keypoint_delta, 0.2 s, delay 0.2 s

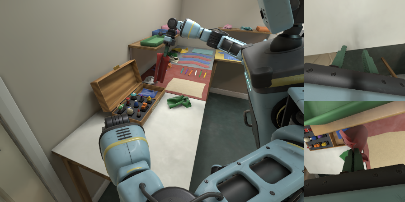R 107 311 1100, -21 96 -20, 37 27 89, 3. L -97 527 340, 0 100 -1, 73 0 -69, 40. Base. Camera 1374, 1 55 84, 100 -3 0

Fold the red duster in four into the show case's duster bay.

R501515496494501509504502513 B500500500
